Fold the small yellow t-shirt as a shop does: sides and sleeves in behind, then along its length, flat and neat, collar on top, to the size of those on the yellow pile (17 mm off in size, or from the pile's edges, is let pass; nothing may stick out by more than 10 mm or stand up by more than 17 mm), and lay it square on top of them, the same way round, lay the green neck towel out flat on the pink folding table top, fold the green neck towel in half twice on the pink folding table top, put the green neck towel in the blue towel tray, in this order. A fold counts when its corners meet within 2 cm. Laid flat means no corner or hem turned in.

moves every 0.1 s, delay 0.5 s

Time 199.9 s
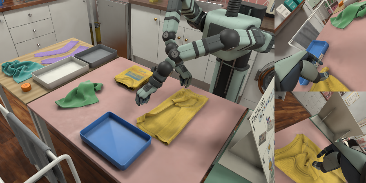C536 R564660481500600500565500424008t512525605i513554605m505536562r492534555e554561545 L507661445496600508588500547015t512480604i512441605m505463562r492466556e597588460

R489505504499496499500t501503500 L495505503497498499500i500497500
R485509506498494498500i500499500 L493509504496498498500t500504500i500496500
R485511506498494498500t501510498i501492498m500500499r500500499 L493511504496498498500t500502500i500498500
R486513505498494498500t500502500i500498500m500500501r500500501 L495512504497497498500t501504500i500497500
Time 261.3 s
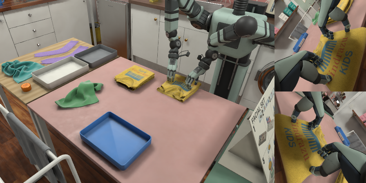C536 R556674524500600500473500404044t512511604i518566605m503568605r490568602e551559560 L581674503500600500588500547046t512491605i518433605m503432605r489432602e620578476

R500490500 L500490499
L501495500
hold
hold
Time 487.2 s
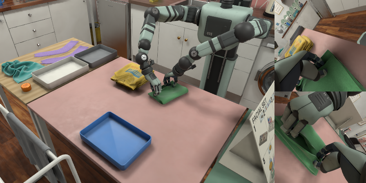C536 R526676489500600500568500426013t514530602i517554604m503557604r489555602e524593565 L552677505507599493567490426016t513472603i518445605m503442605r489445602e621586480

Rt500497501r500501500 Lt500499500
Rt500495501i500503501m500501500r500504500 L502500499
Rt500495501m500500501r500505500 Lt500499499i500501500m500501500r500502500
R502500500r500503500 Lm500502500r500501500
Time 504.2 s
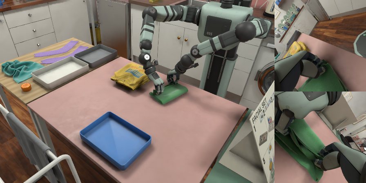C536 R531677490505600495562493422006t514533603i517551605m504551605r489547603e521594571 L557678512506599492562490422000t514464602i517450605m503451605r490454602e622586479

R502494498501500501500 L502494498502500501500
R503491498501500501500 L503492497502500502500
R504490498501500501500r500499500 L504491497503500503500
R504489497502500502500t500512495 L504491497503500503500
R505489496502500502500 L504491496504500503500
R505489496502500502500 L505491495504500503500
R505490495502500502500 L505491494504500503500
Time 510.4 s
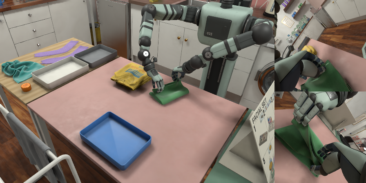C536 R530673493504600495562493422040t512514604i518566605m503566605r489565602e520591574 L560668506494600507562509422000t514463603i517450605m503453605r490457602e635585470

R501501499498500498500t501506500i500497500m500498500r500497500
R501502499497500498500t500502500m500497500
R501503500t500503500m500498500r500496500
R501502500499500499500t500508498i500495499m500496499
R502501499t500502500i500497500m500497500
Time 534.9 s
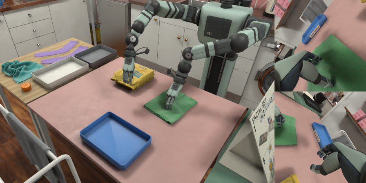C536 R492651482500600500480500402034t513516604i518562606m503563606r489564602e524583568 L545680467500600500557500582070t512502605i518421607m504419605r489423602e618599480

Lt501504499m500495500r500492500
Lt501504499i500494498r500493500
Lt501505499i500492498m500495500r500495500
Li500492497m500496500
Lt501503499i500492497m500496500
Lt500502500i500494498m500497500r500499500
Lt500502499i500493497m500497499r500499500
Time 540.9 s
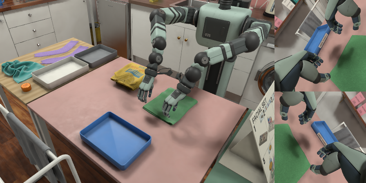C536 R514664460500600500446500416036t513515604i518563606m503563606r489564602e531590546 L539664434500600500586500552036t513485605i518436606m503436605r489435603e623593468

R500511500506499497500i500498500m500498500 L500511500503499494500t500498500m500501500
R501512500505499497500t500503500i500497500r500499500 L501513501503499495500m500501500
R501513500505499497500t500501500i500499500 L502513501503499496500i500501500r500501500
R501514500504499498500 L502515501502499496500
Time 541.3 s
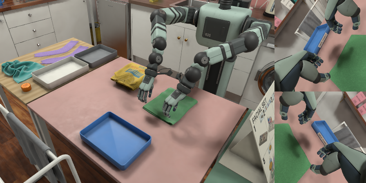C536 R514666460502600503447504416035t513515604i518563606m503563606r489564602e532591544 L539666434503600502585496552035t513484605i518437606m503437606r489436603e621594470

R501513501502500499500 L502514501501499498500
R501513502 L502513502
R501512502500500500500 L503512502500500500500
R502510501 L503510503
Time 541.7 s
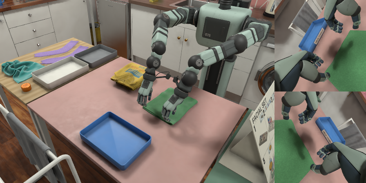C536 R513672459507599512448514415031t513517604i518561606m504562606r489562602e538596538 L539672434511599507584487553032t513483605i517438605m503438605r489437603e612601477

R502509502 L503508502
R501505502 L503504502
R501503503i500501500 Li500499500
Rt500501500
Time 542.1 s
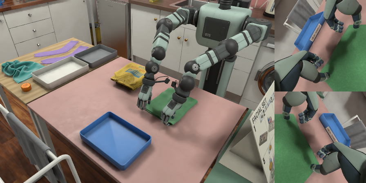C536 R513678459508599514449516416032t513517604i518561606m504561606r489562602e540601536 L539678433513599509583484553032t513483605i517439605m503438605r490438603e608608483

hold
Ri500499500m500499500r500499500 Lt500499500i500501500m500501500r500501500
R501502503t500502500r500496500 Lt500495499i500502500r500505500e502499497
R502501504t500508499i500496499m500497499r500493500 L505501503t500491498i500504499m500502499r500506500
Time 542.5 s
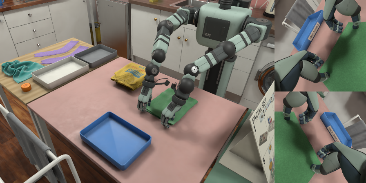C536 R514680459508599513449515416032t513517604i518561605m504561606r489562602e541602536 L539680433513599508583485553031t513483605i517439605m503438605r490438603e607611484

R502500504t501515497i500492499m500496499 L505500503t501485497i500507499m500504499
R502500504t501520494i500489497m500494498r500496500 L505499503t502481495i500510498m500506499r500503500
R502499503t501517495i500490498m500494499r500497500 Li500509498r500502500
R502498503t501512496i500492498m500494499r500496500 L504498502t501488496i500508498m500505499r500503500
R502498504 L504499503i500506499m500504500r500504500
Rt501506499i499494499m500496500r500496500 L505499503m500504499
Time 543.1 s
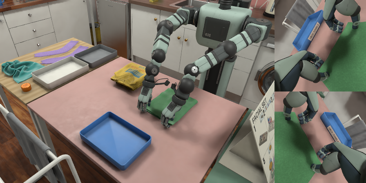C536 R514680459508599513449515416026t513520604i518558605m504559605r489558602e540602536 L539680434513599508583485553024t513478604i517442605m503440605r490443603e609609482

R501499504r500497500 L505499503t500494498i499507498r500503500
R502499504499500500500t500506498i499493498m500496499r500497500 L505498502t500493498m500503499r500503500
R502499503t500507498i500493498m500496499r500496500 L504498503499500501500i500508498m500503500
R502499503i500492498 L504499503t500492497m500503500r500502500
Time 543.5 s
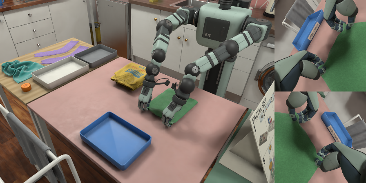C536 R514680460508599514449516416003t514536600i518550603m504553604r489553602e539601537 L540680434513599508583484553004t514464601i518448604m503446604r490446603e610607480

R502499503499500501500t501508497i500491498m500497500 L505499503t501491497i500509498m500503500r500502500
R502499503t501509496i500490497r500498500 L504498503500500501500i499509497m500504499
R502499503499500501500t501510496m500497500r500498500 L504498502499500502500t500490496i499510497r500502500
R503498503498500501500i499490496m500497499 L504499502t500489496m501504499r500502500
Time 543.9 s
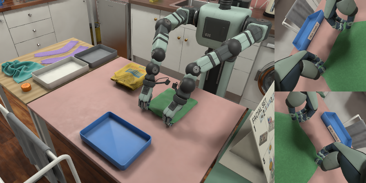C536 R514679461508599513449515415001t513536601i517550604m504549603r489549602e537600538 L540680434513599508583485553002t514464601i517449604m503448603r490450603e612605478

R502498503498500501500t501511496r500498500 L503499502499500501500
R501499503i499489496m500497499 L503498503499500502500i500511496r500502500
R501499502499500501500 Lt501488495m500504499
R502499502
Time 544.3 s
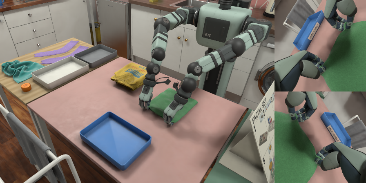C536 R515679461507599512449514415000t514536601i518549605m504547604r489546602e536599540 L541679435511599507583486554001t514464602i517449605m503450604r490452603e615602474

Rt501511495i499488496r500499500 Li499512496m500505498
Rm500497499 Lt500488495
Rt501512495 Lr500501499
Rm500496499r500499500
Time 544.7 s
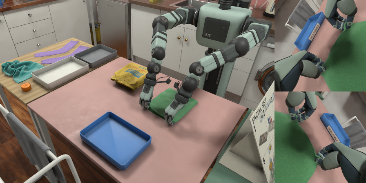C536 R515679462506599510448511415000t513537602i517549605m503546604r489544602e534598541 L542679435509599506584489554001t514463602i518449605m504450604r490454603e618601472

hold
Ri500488495 Li499512495m500505498
Rt502513494i500487495r500499500
hold
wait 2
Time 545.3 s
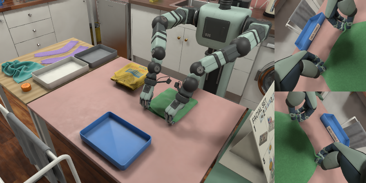C536 R515679462505599509448511415000t514537602i518548605m503545604r489542602e534598542 L542679435509599506584489554000t514463602i517449605m503451604r490456602e617601472

R501499501m501496498 L502499501
L503499501
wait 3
R500500501t501512495i499488496m500497499
R500500500499500500500t500505498i499493497m500500499r500503500
R500500499t499495501i500500499m500505500r500507500
R500500499499500501500t499494502i500501500m500504501
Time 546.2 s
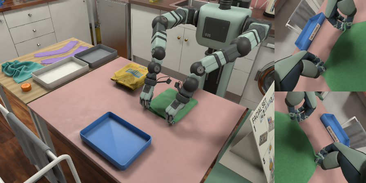C536 R515679462505599509448511415000t514537602i518548605m504545604r489542602e534598541 L542679435509599506584489554000t514463602i517449605m503451604r490456602e618601472

R500500499t499489502i500504500m500507501r501507500
R500500500m500504501
R500500499t500488501i500506500m500505500r500506500
R499500499t500493501i500501500m500501500r500502500
R499500499501500499500t500491501i500503500m500503500r500505500
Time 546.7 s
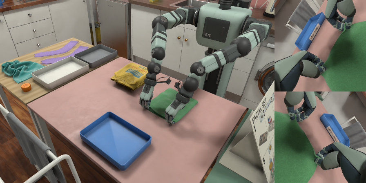C536 R515679461505600508448510415001t513535603i518549605m503547604r489546602e534599541 L542679435509599506584489554000t514463602i517449605m503451604r490456602e618601472

R499500498r500503500
R499501498501500499500t499491500i500505500m500505500r500506500
R500501499502500499500t499496500i500502500m500502500r500502500
R500501501503500499500t499494499i500504500m500504500r500504500
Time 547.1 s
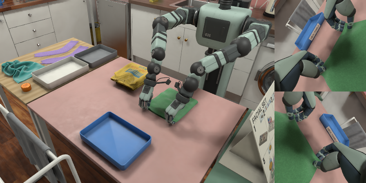C536 R514679460505600508448509415013t513526604i518552605m503552605r490551602e535599541 L542679435509599506584489554000t514463602i517449605m503451604r490456602e618601472

R500501501503500499500t499493499i500506500m500506500r500505500
R499503502505500498500
R500502502505500497500i500507500
R502501502503500498500t500498500i500507501 L501500501
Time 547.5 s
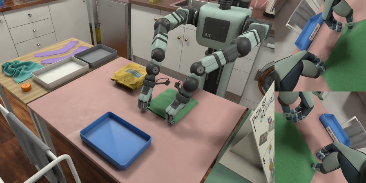C536 R513680459506599510449512415026t513517605i518556605m503556605r490557602e538601538 L542679435509599506584489554000t514463602i517449605m503451604r490456602e618601472

Rt500503501i500507501m500503501
Rt501505501i500507501m500503501
Rm500503501
Rt500504500i500508501m500503501
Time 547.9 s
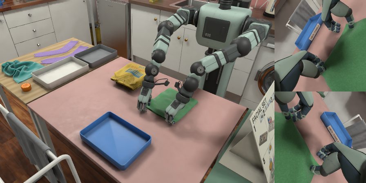C536 R513680458509598516449518416035t512511604i518558605m503560605r490562602e545605533 L542679435509599506584489554000t514463602i517449605m503452604r490456602e618601472

Rt500502500m500503501
hold
Ri501508501
Rm500503501
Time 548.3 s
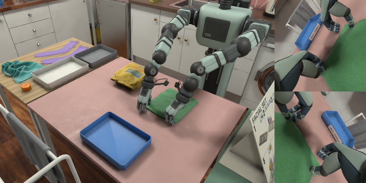C536 R513679458510598517449520416035t512514605i517560605m503561605r490563602e546606532 L542679436509599506584489554000t514463602i517450605m503452604r490456602e618601472

hold
R503503503i500508501m500503500r500501500
R508502504e500504500 Lt501487494
R513501504e497500502
R513501504m500499500e495496502
R510502503
R506503503499500500500i501501500m500498500
R505503504498500501500i501499500m500498500r500499500
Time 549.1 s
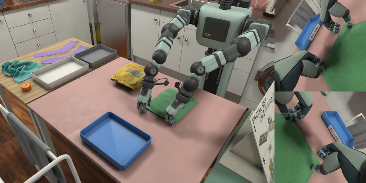C536 R513679458510598517449520416034t513516605i518562605m504563605r490563602e546605532 L542679436509599506584489554000t514463602i517450605m503452604r490456602e618601472

R504503504498499501500i501496500
Rt500501500m500498500r500498500
R503503504501500499500i500495500
R503503504502500499500t500503500i500495500m500497500r500498500
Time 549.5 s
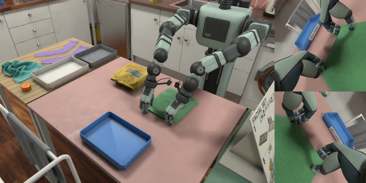C536 R517679459510598517449519416037t513516605i517568606m504564605r490563602e544603534 L542679436509599506584489554000t514463602i517450605m503452604r490456602e618601472

R503503504503500499500i500494500m500498500r500498500
R503502504503500498500t500504500i500494500m500497500r500497500
R503502505503500498500t500502500i500498500m500499500r500496500
R502502505503500498500t501510498i500495499m500496499r500494500
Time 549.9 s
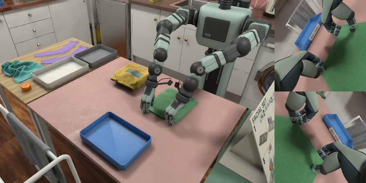C536 R517679459508599514449516416035t513517605i518566606m504562605r490562602e540602536 L542679435509599506584489554000t514463602i517450605m503452604r490456602e618601472

R502502505503500499500t501518495i500491498m500494498r500495500
R503502505t502520493i500489497m500493498
R503501504502500499500t501515495i500491498m500495499r500497500
R502499504i500494499m500496500r500497500
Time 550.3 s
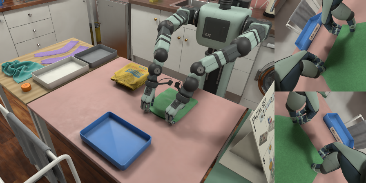C536 R518679459510598516449519416028t513520605i518560606m504559605r490559602e542603535 L542679435509599506584489554000t514463602i517450605m503452604r490456602e618601472

hold
R502499504t501509497i499493498m500496499r500497500
R502499504501500500500t501510497i499493498m500495499r500497500
Ri499492498
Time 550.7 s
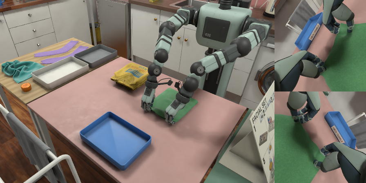C536 R518680460512597520449523417007t513534601i518553604m504553604r490554602e544604533 L542679435509599506584489554000t514463602i517450605m503452604r490456602e618601472

Rt501510496r500497500
Rt501508497i500493498
Rt501505498i500494498
Rt500502499i500496499m500498499r500498499
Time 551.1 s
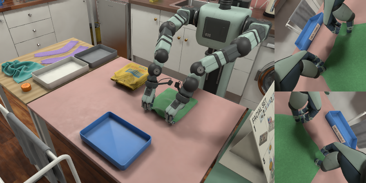C536 R519680461513597521449524417005t513535601i518552604m504551604r490551602e544603534 L542679435509599506584489554000t514463602i517450605m503452604r490456602e618601472

Rt500506498i500495498m500497499
R502499503499500500500t501512495i500491497m500495498
Rt501513495r500499500
R501499503498500501500
R501499503498500501500
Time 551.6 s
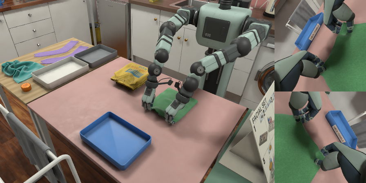C536 R519680461513597521450525417004t513534602i517552605m503550605r490548603e544603533 L542679435509599506584489554000t514463602i517450605m503452604r490456602e618601472

R501498503498500501500i499491497
R501498503498500501500t501513495
R502499502498500501500r500498500
R501499502498500502500m501495498
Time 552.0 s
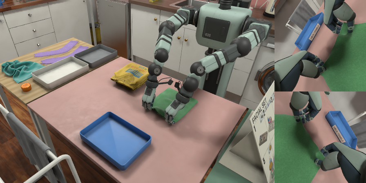C536 R519680461512597520449523417003t513535602i518551604m503549604r489548602e542602535 L542679435509599506584489554000t514463602i517450605m503452604r490456602e618601472

R501498502498500502500i500490497
R501498502498500501500
hold
Rm500494498
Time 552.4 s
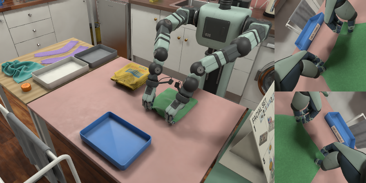C536 R519679461511598517449520416003t513535602i517552605m503549605r489547602e539601537 L542679435509599506584489554000t514463602i517450605m503452604r490456602e618601472

Rt501513494
hold
Rt501514494i499490496
hold
